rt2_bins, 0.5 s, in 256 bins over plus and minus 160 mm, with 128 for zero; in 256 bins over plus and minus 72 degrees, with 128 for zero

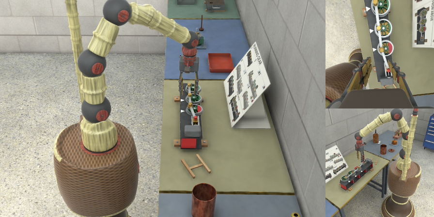R 481 207 241, 1 1 -100, 97 -26 0, 55. Base. Camera 135 -1421 1345, 11 80 -59, 99 -14 -1

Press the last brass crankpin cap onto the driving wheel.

0 113 106 163 128 128 119 119 128 128 128
